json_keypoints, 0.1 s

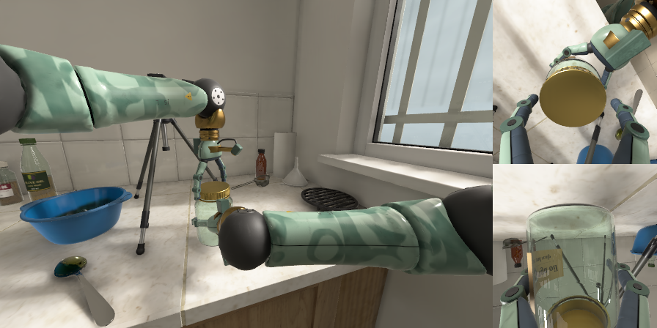R 450 -56 971, 93 13 -34, -14 99 0, 71, tips 0 -43 97, 0 39 97. L 450 -54 1039, 0 0 -100, -74 67 0, 78, tips 0 45 97, 0 -44 97. Camera 122 -28 1162, 93 -28 -23, -29 -96 0
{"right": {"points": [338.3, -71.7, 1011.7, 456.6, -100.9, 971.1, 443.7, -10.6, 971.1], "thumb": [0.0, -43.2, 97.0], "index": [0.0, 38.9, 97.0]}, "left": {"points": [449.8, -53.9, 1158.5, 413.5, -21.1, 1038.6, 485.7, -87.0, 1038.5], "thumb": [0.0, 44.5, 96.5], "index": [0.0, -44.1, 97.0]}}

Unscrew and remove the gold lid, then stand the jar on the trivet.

{"right": {"points": [338.1, -71.7, 1012.1, 455.4, -93.7, 971.6, 444.5, -17.8, 971.5], "thumb": [0.0, -6.1, 94.1], "index": [0.0, -17.1, 73.0]}, "left": {"points": [449.6, -53.5, 1153.6, 416.2, -23.1, 1033.6, 483.0, -84.2, 1033.7], "thumb": [0.0, 40.5, 96.5], "index": [0.0, -40.1, 97.0]}}
